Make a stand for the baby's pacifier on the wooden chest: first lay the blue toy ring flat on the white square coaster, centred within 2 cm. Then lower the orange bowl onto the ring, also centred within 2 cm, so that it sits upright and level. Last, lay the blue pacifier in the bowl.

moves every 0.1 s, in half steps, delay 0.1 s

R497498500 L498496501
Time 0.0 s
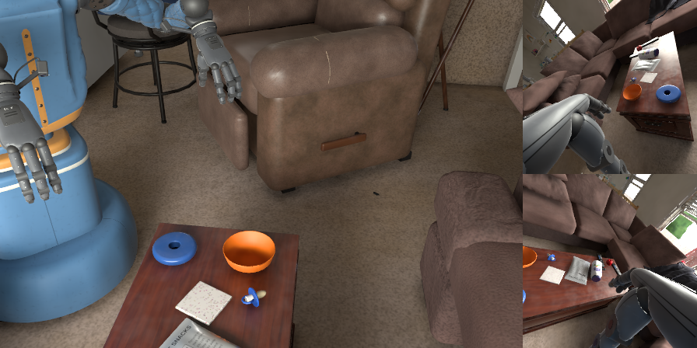C534 R401623437500600500559500419096t517487622i529606624m506607625r482607621e318595422 L472632546500600500441500581096t517513622i529394623m506393625r482393621e429612632

R497504500e501496494 L498504501
R500520500e502494483 L499518498e502524490
R500538500e504504476 L499536498501500502500e499548483
R499548498503500500500e505516475 L503550497503500503500e499554483
R497550500e506522476 L505562496505500503500e504546486
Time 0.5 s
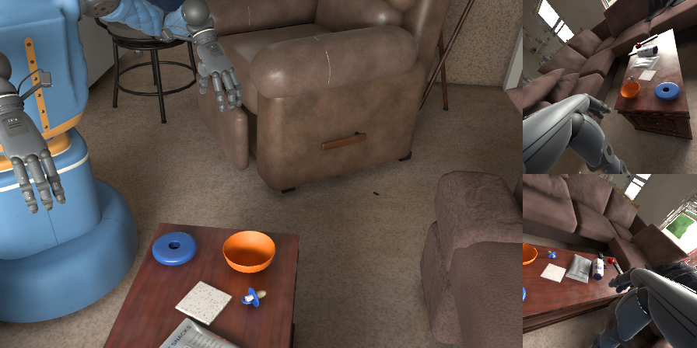C534 R401630437500600500559501419096t517487622i529606624m506607625r482607621e319595419 L472639546499600501441498581096t517513622i529394623m506393625r482393621e428618631

R498542501500500500500e509524480 L502560496507500505500e509536490
R498532501e510524481 L500548497505500503500e511530491
R497524503e510520481 L500540497504500502500e511530491
R496512501499500498500e512512483 L499526498e512526493
R496498501e505500491 L498506501501500502500e509512495
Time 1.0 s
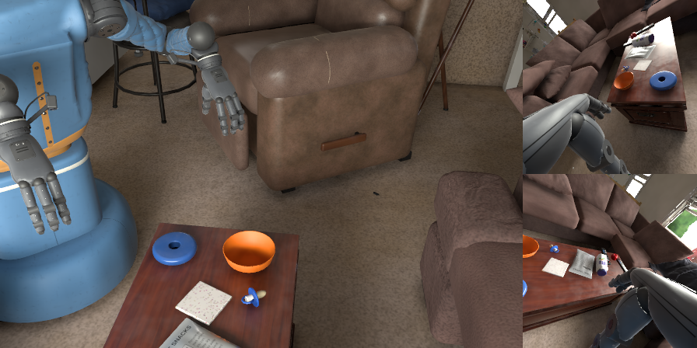C534 R401641437499600501559501419096t517487622i529606624m506607625r482607621e321601413 L473654545495600506442493581096t517513622i529394623m506393625r482393621e429629628

Re502494499
hold
hold
hold
L498516476499500498500t500496501i500504501m500505500r500505500
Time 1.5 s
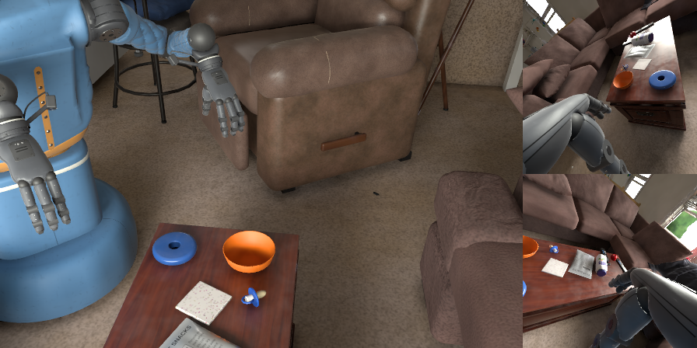C534 R401641437500600500559500419096t517487622i529606623m506607625r482607621e322600412 L473654545495600506442492581096t517513622i529394623m506393625r482393621e430630627

L496536449t500490502i499510501m500511500r501511500
L494546430499500498500t500489501i499511501m500512500r501512500
L492548421497500497500t500488501i499512500m500512500r501512500
L486544415t500489500i499512500m500512500r501512500
L484540412496500498500t500488500i499512500m500512500r501512500e560522434
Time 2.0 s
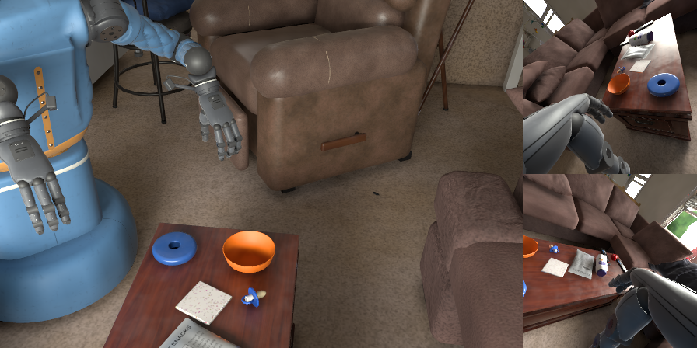C534 R401641437500600500559500419096t517487622i529606623m506607625r482607621e322600412 L471666528496600505442493581075t517500624i528408625m506407625r483407621e440631621

L480534410t500497500i500502500m500501500r501506500e548538423
L476528408497500497500t500484500i499508500m500504500r500505500e535550414
L474522407497500497500t500498500i500503500m500504500e520560405
L472518407496500498500t500498500m500505500
R498498501 L469516406t500492499i500506500m500505500
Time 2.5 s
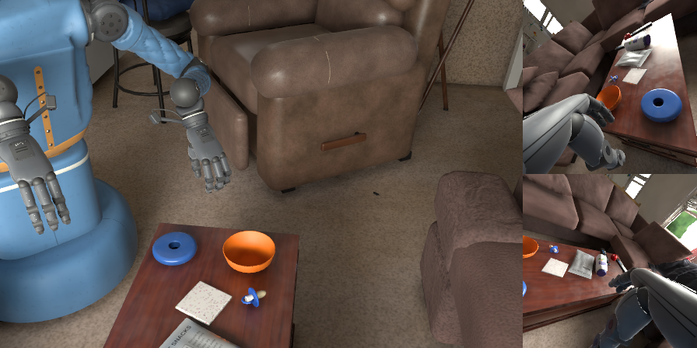C534 R401641437500600500559500419096t517487622i529606623m506607625r482607621e322600412 L466675502498600504441496581052t517486624i527419625m506417625r484418621e452642600

L466512406t500501500i500499500m500501500
L467514408496500498500
L469518409t500505500
L469526416497500497500
L474534428
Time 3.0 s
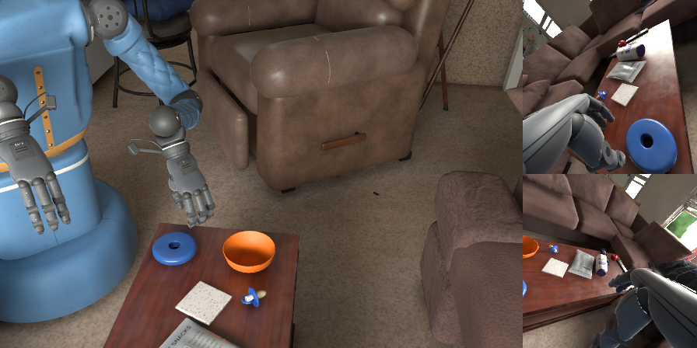C534 R401641437500600500559500419096t517487622i529606623m506607625r482607621e322600412 L458680476499600502441498581052t517488624i527419625m506419625r484418621e448655572

L483538454496500498500
L493536480
L497522497
L498506501
hold
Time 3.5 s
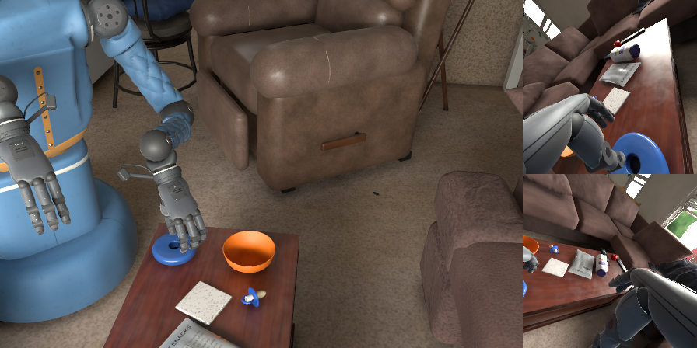C534 R401641437500600500559500419096t517487622i529606623m506607625r482607621e322600412 L454689467500600500441500581053t517488624i527418625m506419625r484418621e443659563

hold
hold
hold
L498494501
hold
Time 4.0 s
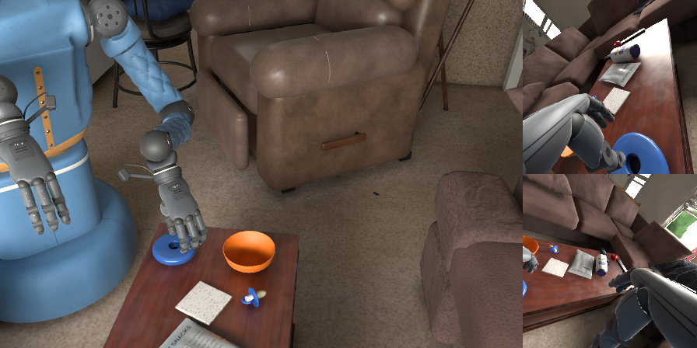C534 R401641437500600500559500419096t517487622i529606623m506607625r482607621e322600412 L455689467500600500441500581053t517488624i527418625m506419625r484418621e443659564

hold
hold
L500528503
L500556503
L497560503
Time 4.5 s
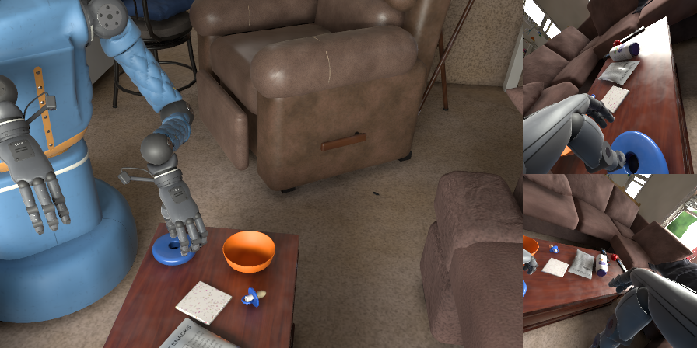C534 R401641437500600500559500419096t517487622i529606623m506607625r482607621e322600412 L455694468500600500441500581053t517488624i527418625m506419625r484418621e443659564

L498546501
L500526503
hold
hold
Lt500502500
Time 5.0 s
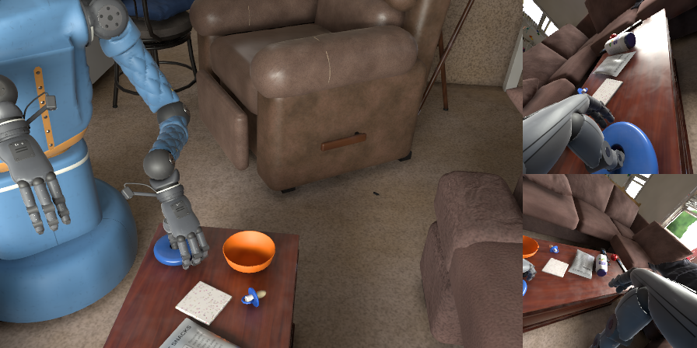C534 R401641437500600500559500419096t517487622i529606623m506607625r482607621e322600412 L455702468500600500441500581052t517487624i527418625m506419625r484418621e440661566

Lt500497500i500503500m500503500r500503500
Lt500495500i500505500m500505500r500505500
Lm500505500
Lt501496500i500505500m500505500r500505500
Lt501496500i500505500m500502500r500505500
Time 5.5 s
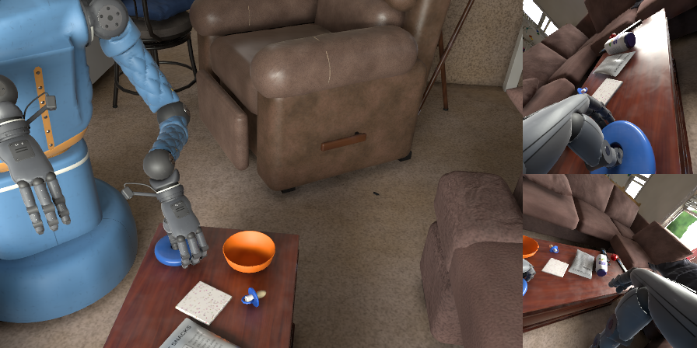C534 R401641437500600500559500419096t517487622i529606623m506607625r482607621e322600412 L455702468500600500441500581043t516482624i526423625m506423625r485423621e440661566

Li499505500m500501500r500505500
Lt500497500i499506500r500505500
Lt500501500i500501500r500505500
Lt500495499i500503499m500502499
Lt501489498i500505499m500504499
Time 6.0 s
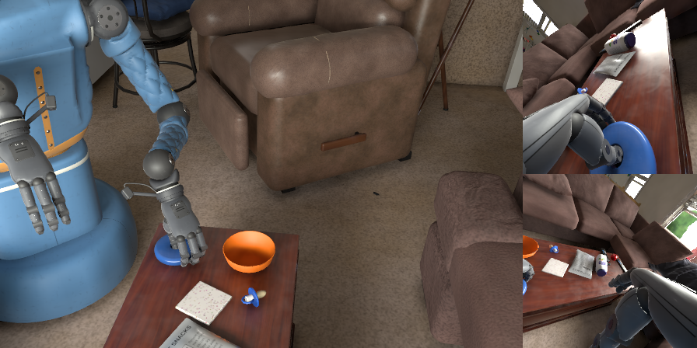C534 R401641437500600500559500419096t517487622i529606623m506607625r482607621e322600412 L455702468500600500441500581038t517480624i526427625m506424625r485430621e440661566

L500492500t501485497i499507498m500505499
L502472493
L507452484t501486497i499509498m500505499r500501500
L518452459
L533462433t502486497i499510498m500506499e524482425
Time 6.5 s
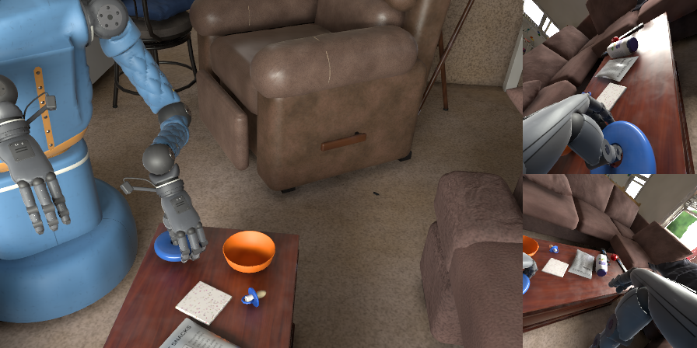C534 R401641437500600500559500419096t517487622i529606623m506607625r482607621e322600412 L456696465500600500441500581034t516477623i526428624m506425624r486432621e441660564

L539476418500502500500r500501500
L542486416
L539494416t502485497m500505499
L539496416
L537498420
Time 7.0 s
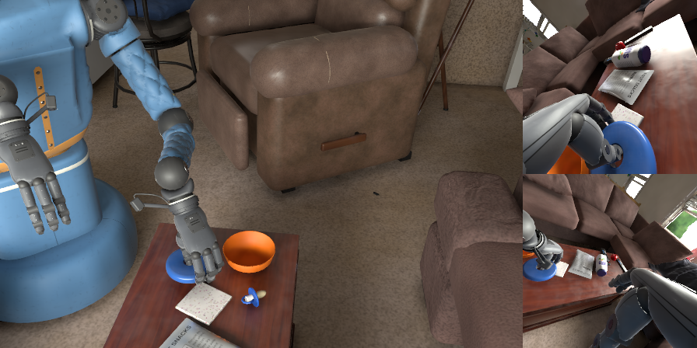C534 R401641437500600500559500419096t517487622i529606623m506607625r482607621e322600412 L467693442500600501442500581034t517478623i526428624m506426625r486433621e445655542

L535500429
L526508447
L516512466
L507508486
L500500497
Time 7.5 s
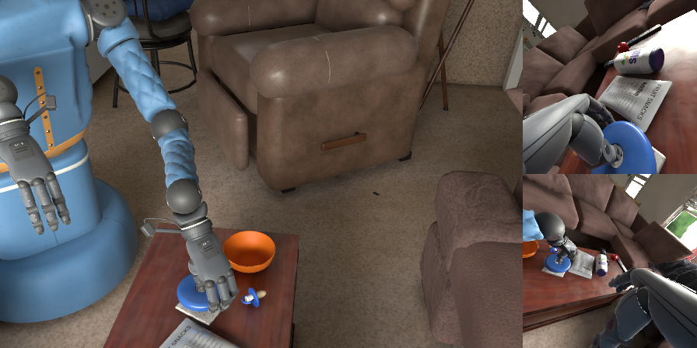C534 R401641437500600500559500419096t517487622i529606623m506607625r482607621e322600412 L475695426500600500442500581034t517478623i526428624m506426625r486433621e444646524

hold
hold
L497510505
L495522507
L494522505500498500500
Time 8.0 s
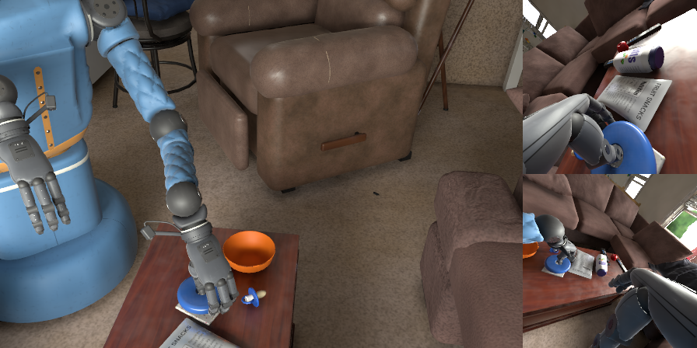C534 R401641437500600500559500419096t517487622i529606623m506607625r482607621e322600412 L474697427500600500442500581034t517478623i526428624m506426625r486433621e444647524

L495514504
L495506504
hold
L498496501
hold
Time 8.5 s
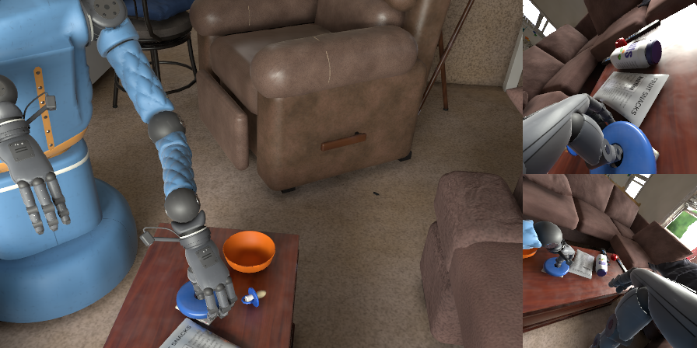C534 R401641437500600500559500419096t517487622i529606623m506607625r482607621e322600412 L473701427500600500441500581034t517478623i526428624m506426625r486433621e442648524

Lt501489498i499507499m500504499
L498498501t500496500i500502500m500501500
Lt500501500i500499500m500499500r500499500
Lt500501500i500499500m500499500r500498500
L500496503t500502500i500498500m500498500r500497500
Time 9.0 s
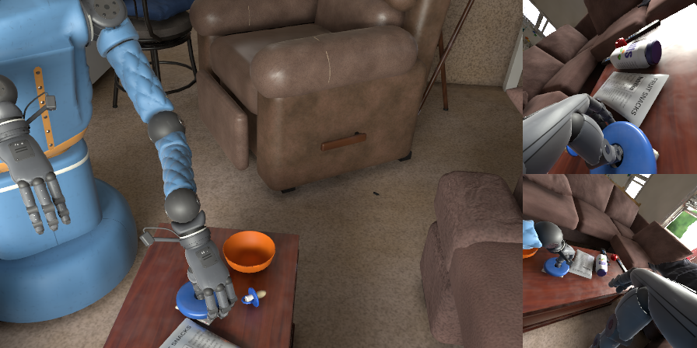C534 R401641437500600500559500419096t517487622i529606623m506607625r482607621e322600412 L473701427500600500441500581037t516479624i526427625m506425625r486432621e442648524

Lt500502500i500498500m500497500r500497500
L500494503t500507500i501494500m500494500r499493500
L498490501t500508500i501493500m500494500r499488500
L498484501m500497500
L500464500497496497500
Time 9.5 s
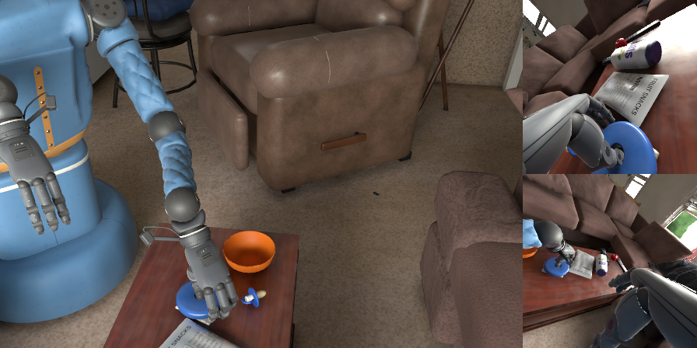C534 R401641437500600500559500419096t517487622i529606623m506607625r482607621e322600412 L473699427500600500441500581051t516487624i527420625m506418625r484420621e443648524

L499444506496490495500
L501434526494484492500
L501436548491478489500e509520545
L503460573490476488500
L507486590488476486500
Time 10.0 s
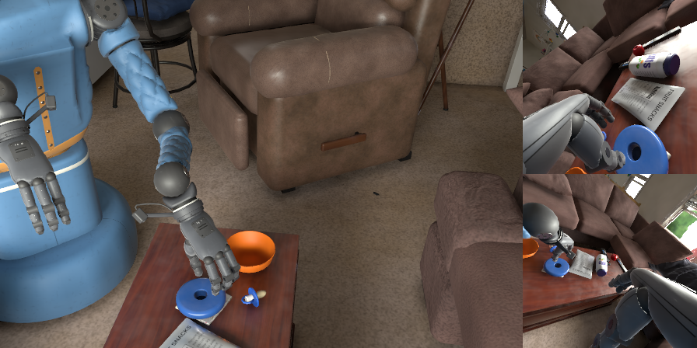C534 R401641437500600500559500419096t517487622i529606623m506607625r482607621e322600412 L474685434508600494430510571053t516488624i527419625m506418625r484418621e444651530

L508500597490476488500
L507504599490476488500
L507504593490474488500
L505504584491474486500
L504502570491476486500
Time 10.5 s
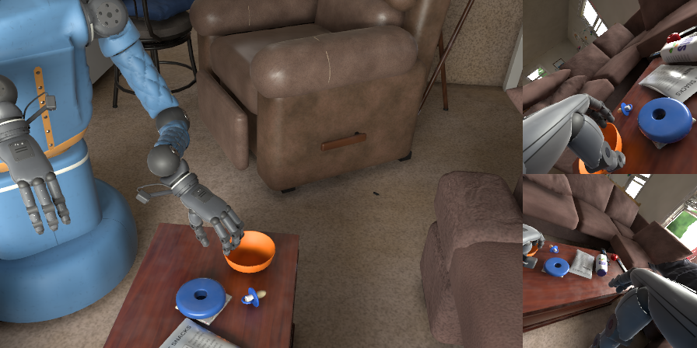C534 R401641437500600500559500419096t517487622i529606623m506607625r482607621e322600412 L477685460522597487418526551053t516488624i527419625m506419625r484418621e441660554

L503502550490478488500e480510535
L502500527494486492500e490504513
hold
hold
hold
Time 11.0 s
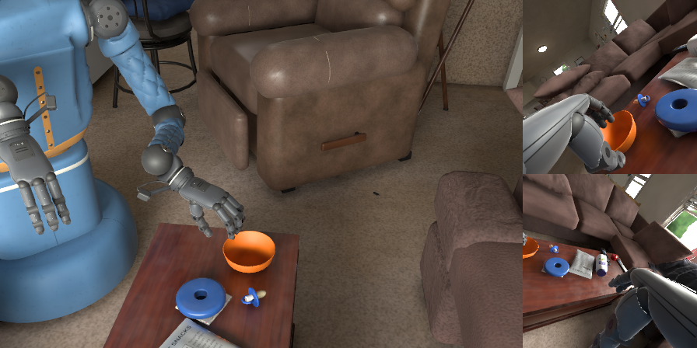C534 R401641437500600500559500419096t517487622i529606623m506607625r482607621e322600412 L478686469531594485414534538053t516488624i527419625m506419625r484418621e437663564

hold
hold
L497498500
hold
hold
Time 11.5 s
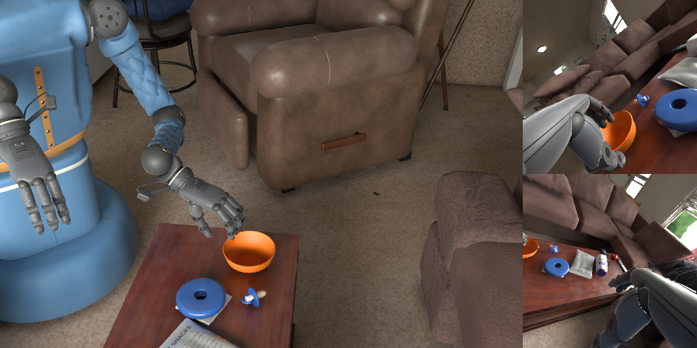C534 R401641437500600500559500419096t517487622i529606623m506607625r482607621e322600412 L478686469531594485414534538053t516488624i527419625m506419625r484418621e437663564

L500498500
hold
hold
L507526496t500494500i500505500m500505500r500505500
L518554493502498499500
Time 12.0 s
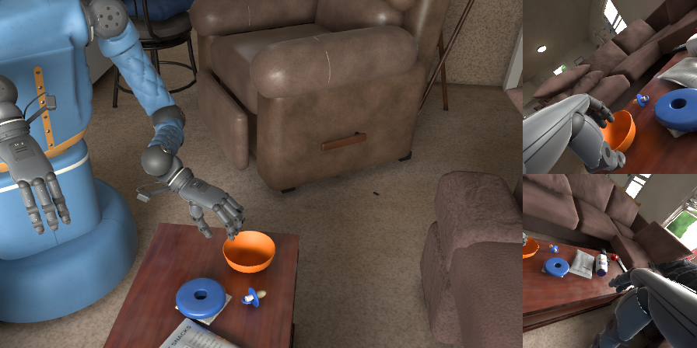C534 R401641437500600500559500419096t517487622i529606623m506607625r482607621e322600412 L478687468531594485414534538053t516488624i527419625m506419625r484418621e436663564

L518558493m500505500r500505500
L513542494t500496500i500505500m500505500r500505500
L507522496t500496500i500505500m500505500r500505500
Lt500496500i500505500m500505500r500505500
Lt500496500i500505500m500505500r500505500
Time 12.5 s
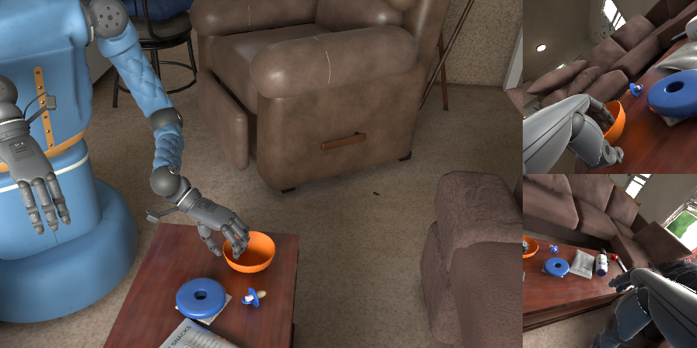C534 R401641437500600500559500419096t517487622i529606623m506607625r482607621e322600412 L482699467531594486414534538036t516480624i526428625m506428625r485427621e435663562

Lt500496500i500505500m500505500r500505500
Lt500495500i500505500m500506500r500505500
Lt500495500i500505500m500506500r500505500
Lt500495500i500505500m500506500r500505500
L500496503t500495500i500505500m500506500r500505500
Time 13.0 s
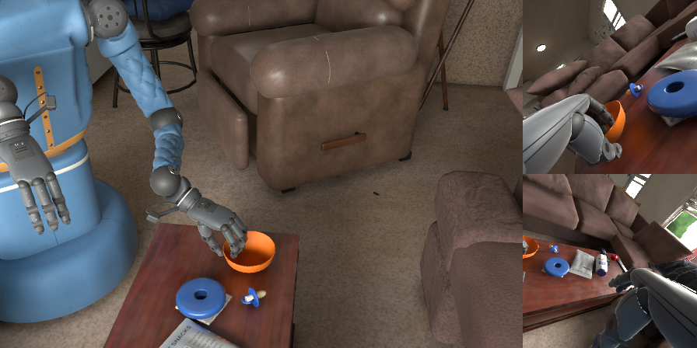C534 R401641437500600500559500419096t517487622i529606623m506607625r482607621e322600412 L482699467531594486414534538023t516474624i525434625m506435625r486434621e435663562

Lt500495500i500505500m500506500r500505500
Lt500495500i500505500m500506500r500505500
Lt500495500i499505500m500506500r500505500
Lt500495500i499505500m500506500r500505500
Lt500494500i499506500m500506500r500506500
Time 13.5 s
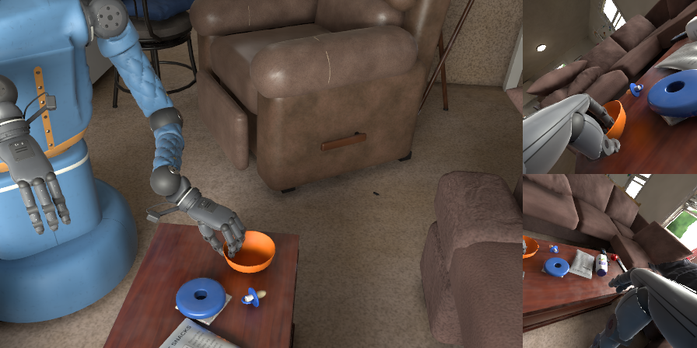C534 R401641437500600500559500419096t517487622i529606623m506607625r482607621e322600412 L482699467531594486414534538008t517467624i525442625m506444625r486441621e435663562

Lt500494500i499506500r500506500
Lt500494500r500505500
Lt501495498i500503498m500502498r501507500
Lt501489496i500506497m500503498r500502499
L500496500t502484493i499509496m500505497r500504498
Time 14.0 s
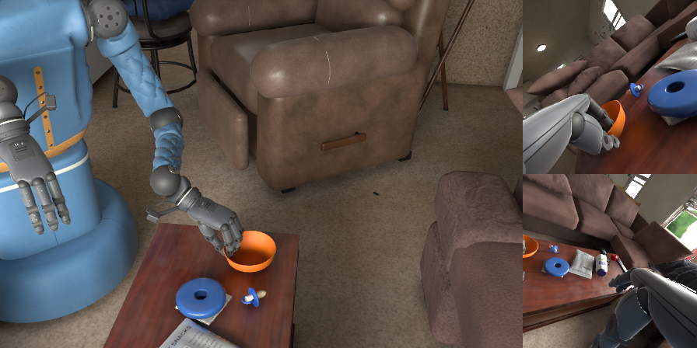C534 R401641437500600500559500419096t517487622i529606623m506607625r482607621e322600412 L482699467531594486414534538000t517464624i524446625m506449625r487448622e435663562

L498480501500502500500t502483493m500504498r500503499
L497456500500504500500t502484494i499510496r500502499e517492502
L488438489500508497500r500502499e519492492
L475430474500512497500r500503498e513494478
L459448456500512497500e501498463
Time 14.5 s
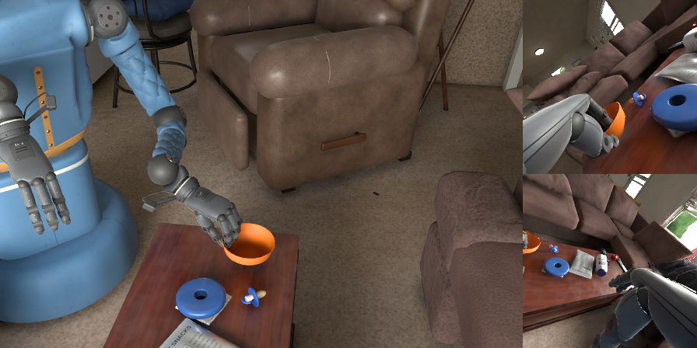C534 R401641437500600500559500419096t517487622i529606623m506607625r482607621e322600412 L480689465532594485416535542000t517462623i524446625m506449624r487448621e438662562

L446470441499512496500e487502451
L438488435500514497500e481504446
L438496435500514497500e478502445
L442498436499514496500e478500448
L444498440499514496500e480498454
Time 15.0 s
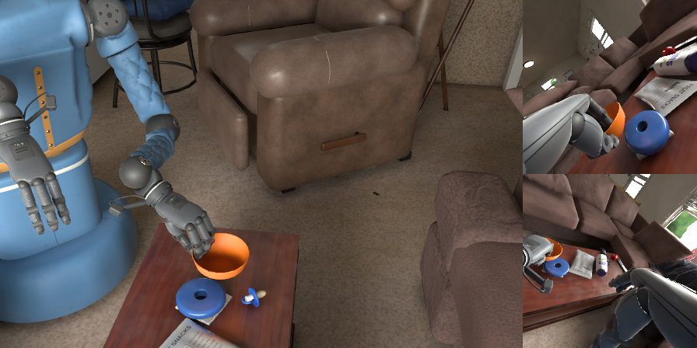C534 R401641437500600500559500419096t517487622i529606623m506607625r482607621e322600412 L465684448532593481423537552000t517462623i524446625m506449624r487448621e434662550

L454504455500512497500e495494465
L470512470499510498500e512488480
L486510486499508498500e515490490
L495502497
hold
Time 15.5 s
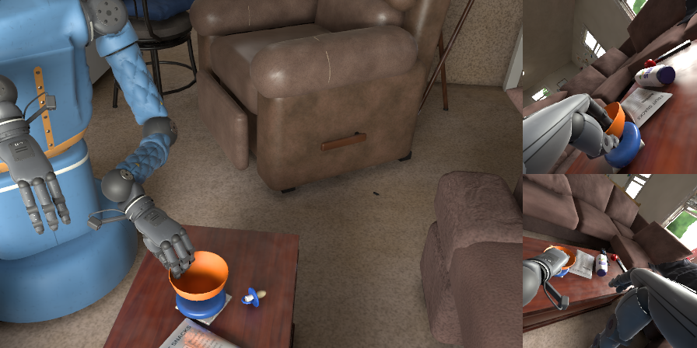C534 R401641437500600500559500419096t517487622i529606623m506607625r482607621e322600412 L456687438533592478430539559000t517462623i524446625m506449624r487448621e434661542

hold
L499510498
L497522497
L496524498498498501500
L496516498t501485495m500503499
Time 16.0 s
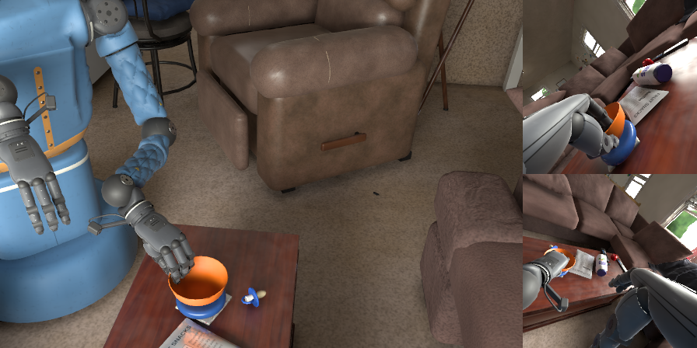C534 R401641437500600500559500419096t517487622i529606623m506607625r482607621e322600412 L456690438532592478429539559000t517462623i524446625m506449624r487448621e433661542

L497508500
hold
hold
L500498500t500488496i499507497m500502499r500502499
Lt500496499i500503499m500501500r500501500
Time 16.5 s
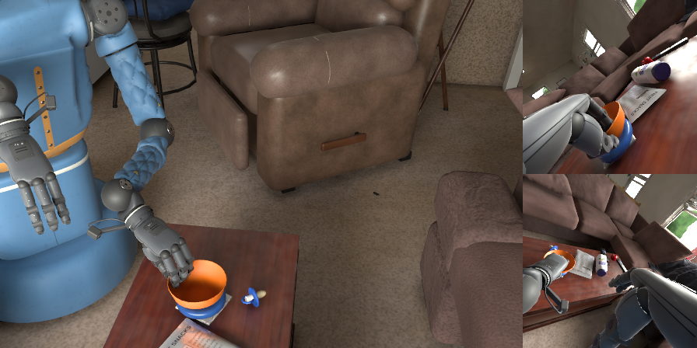C534 R401641437500600500559500419096t517487622i529606623m506607625r482607621e322600412 L456692438532592478429539558000t517462623i524446625m506450624r487449621e432662542

Lt500501500i500499500m500499500r500499500
Lt500501500i500499500m500498500r500498500
L500496503t500502500i500498500m500498500r500498500
L500494503t500502500i500497500m500497500r500497500
L497492503t500506500i501494500m500493500r499493500
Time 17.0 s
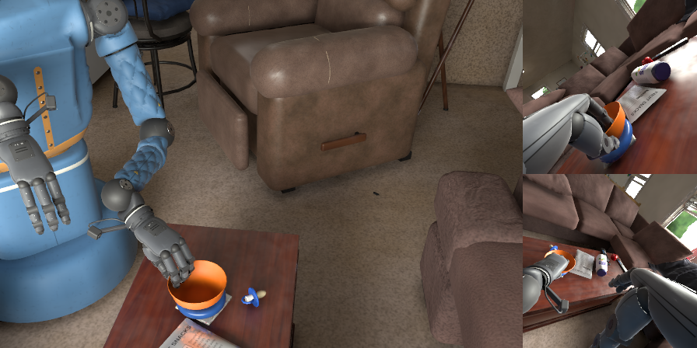C534 R401641437500600500559500419096t517487622i529606623m506607625r482607621e322600412 L456692438532592478429539558003t517465624i524444625m506447625r487446621e432662542

L495488504t500511500i501489500m500487500r499490500
L492476506t500515500i501485500m500487500r499486500
L491464508500496503500t500511500m500485500
L491450510498486510500t500505500r499490500e496498485
L496440514496476517500m500494500e506490476
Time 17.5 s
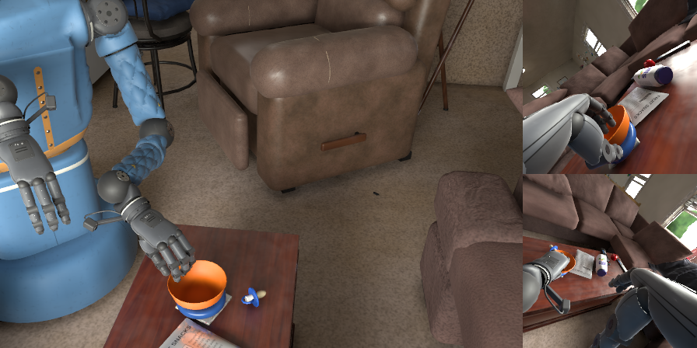C534 R401641437500600500559500419096t517487622i529606623m506607625r482607621e322600412 L454686439531593478427538556033t517479624i526428625m506431624r486432621e432662542

L523448509494472518500e521482472
L552466503494472518500e535474473
L568484501494472518500e538472476
L574490498494472518500e526476475
L574494498494472518500e514480473
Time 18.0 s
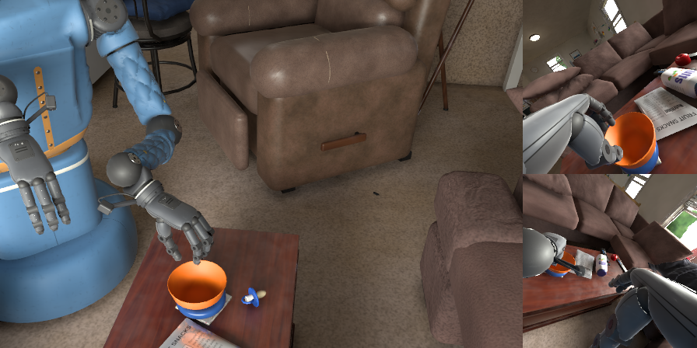C534 R401641437500600500559500419096t517487622i529606623m506607625r482607621e322600412 L465677440520596480409526533036t517479624i526427625m506427624r485427621e438657536

L573496497493472519500e521474472
L573496497493472519500e532468473
L574496498494472518500e527468470
L571496498494472518500
L568498498494472518500
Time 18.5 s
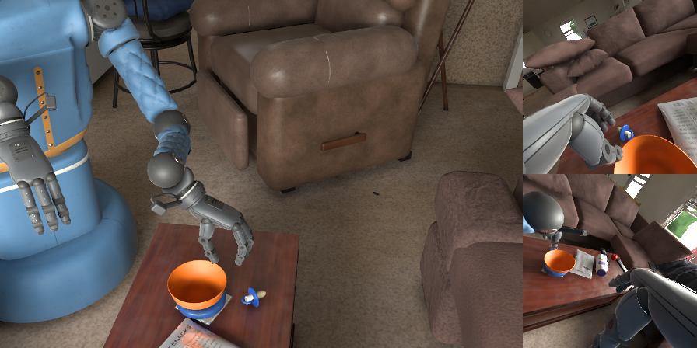C534 R401641437500600500559500419096t517487622i529606623m506607625r482607621e322600412 L486677439508597478401509505036t517479624i526427625m506427624r485427621e445650529

L558508498494472518500
L547518500493472516500
L527522501493474516500
L510522502494476515500
L501512502498484510500
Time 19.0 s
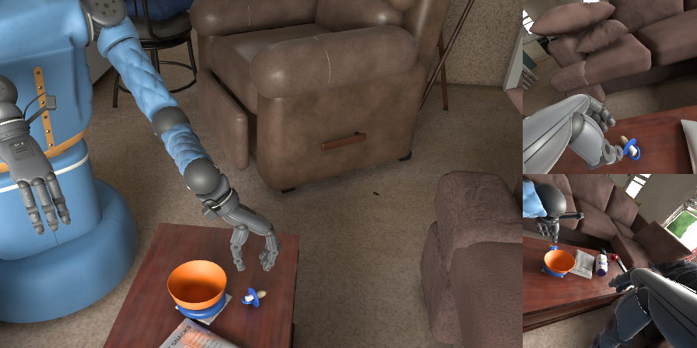C534 R401641437500600500559500419096t517487622i529606623m506607625r482607621e322600412 L498682438497596473403491479036t517479624i526427625m506427624r485427621e446643521

L498502501
hold
hold
L496526493t500493500i499505500m500505500r501506500
L494554484499500498500
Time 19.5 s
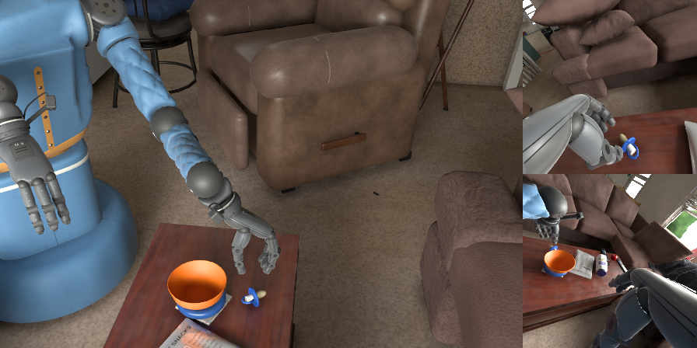C534 R401641437500600500559500419096t517487622i529606623m506607625r482607621e322600412 L498686437495596472404488475034t517478624i526428625m506428624r485428621e445641518

L494558484t500493500i499505500m500505500
L495544488t500495500i499506500m500505500r501506500
L496522495t500495500i499506500m500505500r501506500
L497504500t500495500i499506500m500505500r501506500
Lt500495500i499506500m500505500r501506499
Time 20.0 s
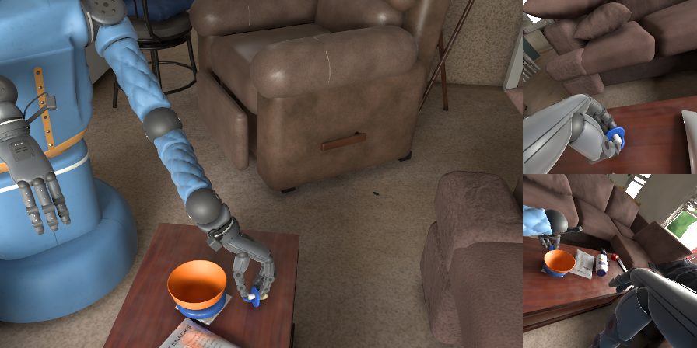C534 R401641437500600500559500419096t517487622i529606623m506607625r482607621e322600412 L497697434496596472404488474018t517470624i525436625m506435625r486437621e442640514

Lt500500499i500501499m500505500r501506500
L500496503t500500499i500500499m500505500r501506500
Lm500505500r500505500
Lm500505500r501506500
Lm500505500
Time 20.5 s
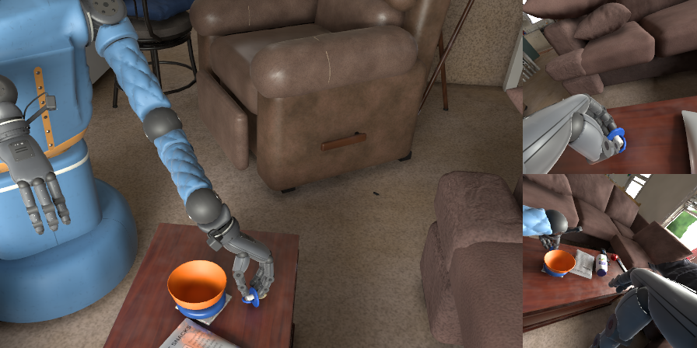C534 R401641437500600500559500419096t517487622i529606623m506607625r482607621e322600412 L497697434496596472404488474013t517469623i525438624m506443625r487445621e442640514

Li500499500m500505500
Lt500497500i500501500m500500499r500498499
Lt501492498i500504499m500501499r500498500
Lt500495500i500504500m500502500r500500499
Lt500496501r500501500
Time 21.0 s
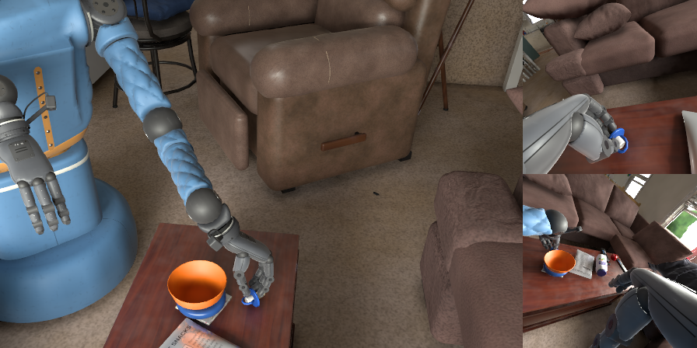C534 R401641437500600500559500419096t517487622i529606623m506607625r482607621e322600412 L497697434496596472404488474006t517465623i525439624m506446624r487447621e442640514

Lt500501501i500502501
Lt500503500i500504500m500499500r500501500
Li500504500
Li500505500
Li500505500
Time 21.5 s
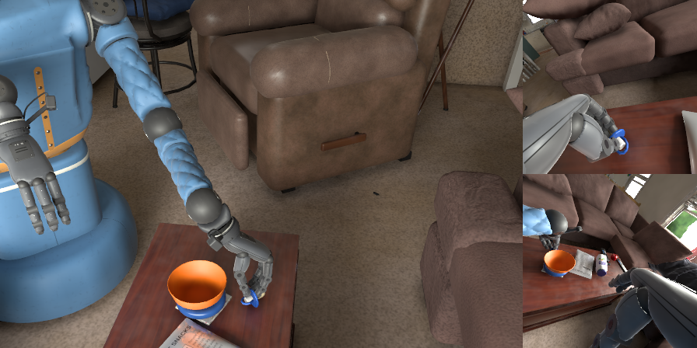C534 R401641437500600500559500419096t517487622i529606623m506607625r482607621e322600412 L497697434496596472404488474005t517467623i524444625m506447624r487449621e442640514

Lt500499500i500502500r500501500
Lt501494499i500502499m500501500r500503500
Lt501489498i500503498m500503499
Lt501489497i500505498
L497492503t500492498m500504499
